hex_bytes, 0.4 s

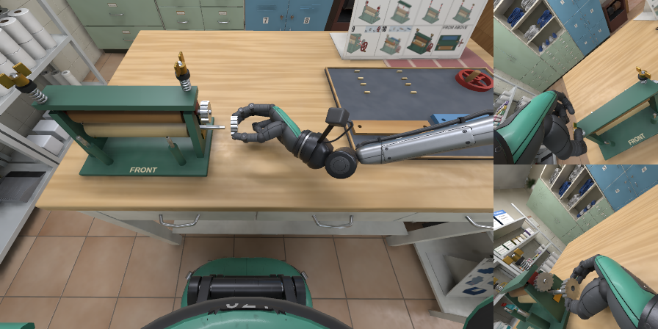R -18 307 279, -98 19 1, 1 -1 100, 34, tips 14 19 124, 24 69 125, 6 67 125, -10 43 56, -22 42 51. L -308 101 241, 0 100 0, 0 0 -100, 18, tips 17 -24 107, 17 -70 107, 6 -43 74, -10 -40 66, -21 -39 60. Base. Head 0 46. Camera 380, 0 86 50, 100 0 0

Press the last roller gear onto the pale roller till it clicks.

7FC7FD84D7F982B811CC7800800800800800800800800800800800800800800800800800800800800800CFF800800800800800800800800800800800800800800800800800800800800
